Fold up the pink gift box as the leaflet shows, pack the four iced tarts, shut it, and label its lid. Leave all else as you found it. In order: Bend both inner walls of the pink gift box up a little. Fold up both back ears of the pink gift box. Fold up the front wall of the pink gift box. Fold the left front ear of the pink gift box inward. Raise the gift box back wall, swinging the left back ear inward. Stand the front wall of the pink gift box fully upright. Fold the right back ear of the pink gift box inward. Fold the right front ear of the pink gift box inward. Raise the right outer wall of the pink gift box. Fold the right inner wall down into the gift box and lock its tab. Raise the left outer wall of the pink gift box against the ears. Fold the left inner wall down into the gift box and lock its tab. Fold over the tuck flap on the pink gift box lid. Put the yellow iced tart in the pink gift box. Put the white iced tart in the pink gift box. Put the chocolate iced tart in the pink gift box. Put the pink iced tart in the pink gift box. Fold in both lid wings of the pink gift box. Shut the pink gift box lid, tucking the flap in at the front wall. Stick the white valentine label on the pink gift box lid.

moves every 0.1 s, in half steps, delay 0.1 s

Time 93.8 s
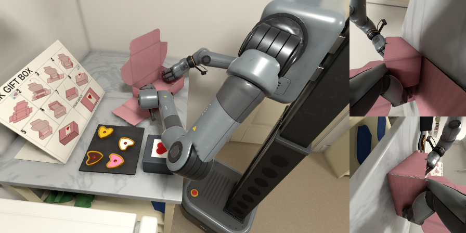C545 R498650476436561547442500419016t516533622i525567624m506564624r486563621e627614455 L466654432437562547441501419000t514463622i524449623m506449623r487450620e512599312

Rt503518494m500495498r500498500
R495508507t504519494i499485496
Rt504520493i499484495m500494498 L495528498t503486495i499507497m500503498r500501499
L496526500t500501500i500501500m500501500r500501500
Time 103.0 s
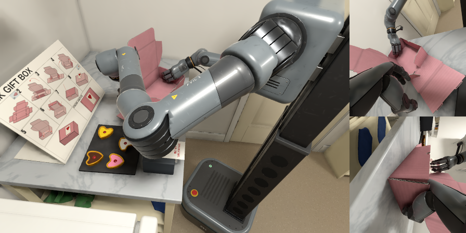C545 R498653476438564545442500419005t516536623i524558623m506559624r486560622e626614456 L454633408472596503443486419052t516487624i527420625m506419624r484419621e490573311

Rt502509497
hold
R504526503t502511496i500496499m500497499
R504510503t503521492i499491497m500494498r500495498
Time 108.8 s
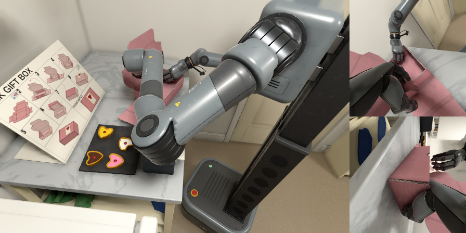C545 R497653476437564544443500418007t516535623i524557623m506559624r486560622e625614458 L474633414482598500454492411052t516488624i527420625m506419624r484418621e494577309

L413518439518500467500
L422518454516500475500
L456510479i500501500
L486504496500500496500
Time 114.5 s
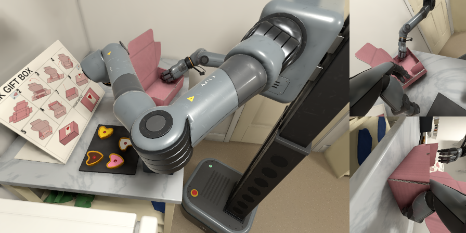C545 R497653475436564543444500417007t516535623i524558624m506559624r486560622e625614458 L461625390500600500457500410069t517496623i527411625m506410625r484410621e497564298

L514538538503500498500
L525500557507500496500
L529488569510500494500
L530496570514500492500m500497500
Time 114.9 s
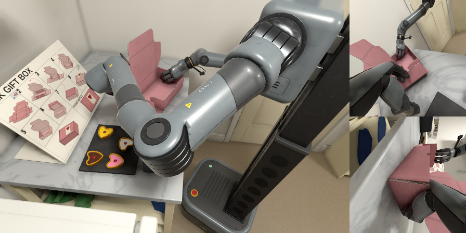C545 R497653475436564543444500417007t516535623i524558624m506559624r486560622e625614459 L463632394501600504457504410068t517496623i527411625m506412624r484410621e497570300

L529506569519500489500
L528516567524500489500t500499500i500501500m500499500r500501500
L526526563527500487500m500501500
L526532559527500487500t500496500i500502500m500502500r500502500e513546527
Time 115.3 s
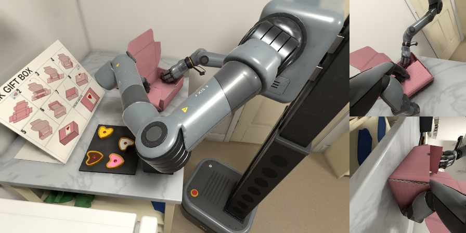C545 R497653475436564543444500417007t516535623i524558624m506559624r486560622e625614458 L470633409508598518458519411069t517496623i527411625m506409624r484410621e497578306

L521532550520498496500t500496500m500501500r500503500
L517530543511496508500t500487500i500506500m500503500r500505500
L513526536503494517500t501477498i499511499m500507499r500505500
L510524531497494523500t501475497i499513499m500509499r500505500
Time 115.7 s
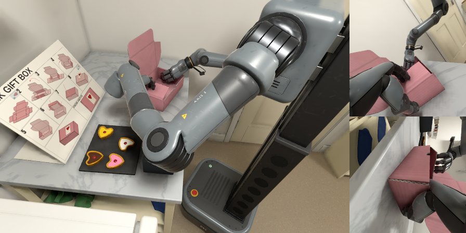C545 R497653475436564543444500417007t516535623i524558624m506559624r486560622e625614458 L475639420511594532459534415062t517491623i527415625m506411624r484413621e499586310

L506520527491494528500t501476495i499515498m500511499
L503518521488494532500t499511502i500499501m500501501
L504518519489494534500t499507502i500499501r500505500
L501522518490496535500t499511502m500502501r501506500
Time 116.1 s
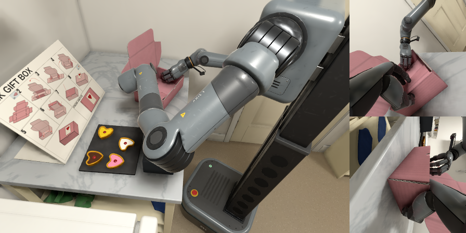C545 R497653475436564544443500418007t516535623i524557624m506559624r486560622e625614458 L476642425490596527458521412033t517474622i526427624m506421624r484418621e499586311

L496522509493496536500t500506500i500499500
R501526497 L495520503495496537500t500501500m500502500r500502500
L493520499502498536500i500501500m500504500r500503500
L491518500506498536500t501491499i500505500m500501500r500505500
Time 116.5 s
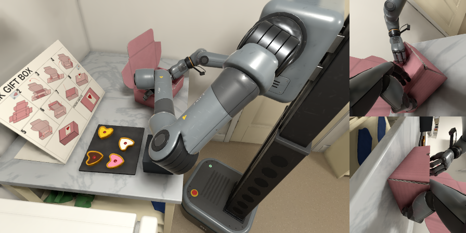C545 R497653475437564544443500418007t516535623i524557624m506559624r486560622e625614458 L476646427465591522457505410046t517485624i526422625m506423625r485424621e503591312

L490518499511498535500
L487518498511500533500t500493499i500505499
L486518496512500530500t500494499i500506499m500501499r500502500
L485516497511498528500t500494499m500502499r500502500
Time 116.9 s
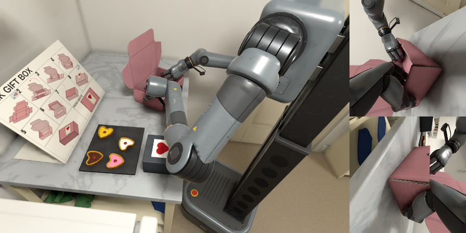C545 R497653475437564544443500418007t516535623i524557624m506559624r486560622e625614458 L474648427444578528457500410038t517479623i526425625m506424625r485428621e513597309

L485514494510498526500t500494499i500506499
L485512494508500523500t500493499i500506499m500502500
L487510493506500515500t500494499i500507499m500503500r500501500
L487508493505500509500t501494499i500507499m500503500r500502500
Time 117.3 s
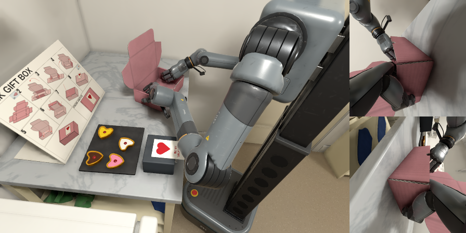C545 R497653475437564544443500418007t516535623i524557624m506559624r486560622e625614458 L473650426430564533457500410031t517474622i526428624m506426624r485430621e524603308

L490506494t501494499i499508499m500503500
L493506495t500494499i499508499m500503500r500502500
L493506495t500494499i499508499m500503500r500502500
L493506495t500492498i499509498m500504499r500503500
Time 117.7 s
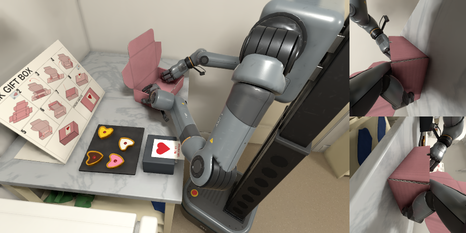C545 R497653475437564544443500418007t516535623i524557624m506559624r486560622e625614458 L472650425428560535456500410022t517469622i526431624m506429624r486432621e527604308

L494508497t501492498i499511497m500504499
L494508497497498499500t501491498i499512497r500503500
L494508497t501490498i499513497m500503500
Lt501489497i499514497
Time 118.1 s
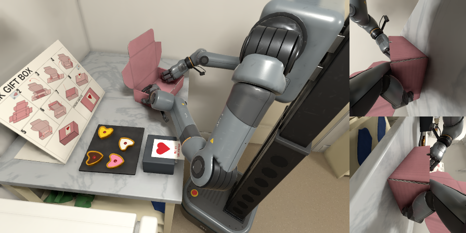C545 R497653475437564544443500418007t516535623i524557624m506559624r486560622e625614458 L472650425428560535457500410018t517467621i526431624m506434623r486435621e527604308

Lt502488496i499516496m500503499r500501500
Lt502486496i499517496m500504499r500502500
Lt502485495i499518495
Lt502484495m500504499
Lt503483494i499519495m500504499
Lt503482493i498519494
L492510498t503481493i499517495m500505498
L492520498t502486495i499515496m500503499
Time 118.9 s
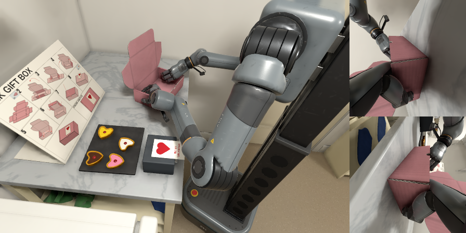C545 R497653475437564544443500418007t516535623i524557624m506559624r486560622e625614458 L472650425428560535457500410016t516466622i525432625m506436623r486438621e527604308

L492530498t502490497i499513497m500502499
L494538497t502492498i499511498m500501500
R499526498 L491546496i499510498m500500501
L490548494t503492498i499509498
